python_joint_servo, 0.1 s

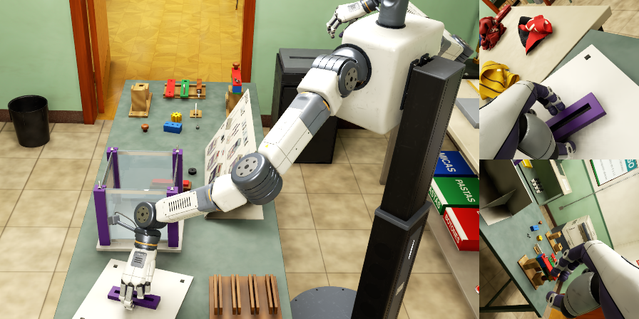R joints -20 64 43 127 91 -71 -43, 429 -381 424, 42 -10 -90, 52 84 15, 22, tips 15 28 124, 24 65 125, 6 66 125, -10 41 66, -21 39 59. L joints -10 61 -12 61 -148 67 -66, 266 745 22, 1 0 -100, 47 -88 0, 48, tips 15 -15 124, 24 -78 125, 7 -78 125, -10 -40 67, -22 -39 59. Torso joints 861. Base. Camera -586 1365 1134, 54 -64 -54, -75 -66 5
right.servo_j([-0.343, 1.121, 0.750, 2.221, 1.596, -1.234, -0.743])
right.gripper.move(0.022)
right.move_thumb(0.015, 0.028, 0.124)
right.move_index(0.024, 0.065, 0.125)
right.move_middle(0.006, 0.066, 0.125)
right.move_ring(-0.010, 0.041, 0.066)
right.move_little(-0.021, 0.039, 0.059)
left.servo_j([-0.167, 1.062, -0.204, 1.059, -2.585, 1.165, -1.156])
left.gripper.move(0.048)
left.move_thumb(0.015, -0.015, 0.124)
left.move_index(0.024, -0.078, 0.125)
left.move_middle(0.007, -0.078, 0.125)
left.move_ring(-0.010, -0.040, 0.067)
left.move_little(-0.022, -0.039, 0.059)
torso.move(0.861)
base.move(0.000, 0.000, 0.000)

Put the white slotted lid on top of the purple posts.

right.servo_j([-0.342, 1.123, 0.748, 2.222, 1.595, -1.233, -0.740])
right.move_thumb(0.015, 0.027, 0.125)
right.move_ring(-0.010, 0.041, 0.065)
left.servo_j([-0.162, 1.059, -0.206, 1.052, -2.585, 1.163, -1.159])
left.gripper.move(0.040)
left.move_thumb(0.015, -0.020, 0.124)
left.move_index(0.024, -0.073, 0.125)
left.move_middle(0.007, -0.074, 0.125)
left.move_ring(-0.010, -0.040, 0.066)
left.move_little(-0.021, -0.039, 0.059)
